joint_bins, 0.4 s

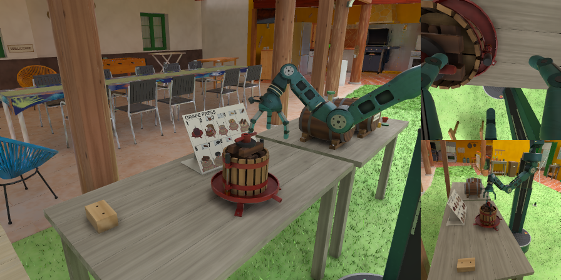R joints 65 43 89 34 -104 139, 358 -448 252, 0 -1 -100, -99 11 -1, 139, tips 0 -83 151, 66 38 152, -65 38 152. Torso joints 686. Base. Camera 1058 447 619, -41 -85 -34, -90 44 -1

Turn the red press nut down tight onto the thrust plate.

128 133 116 127 133 124 210 128 133 128 128 128 128 128 128 128 128 128 128 128
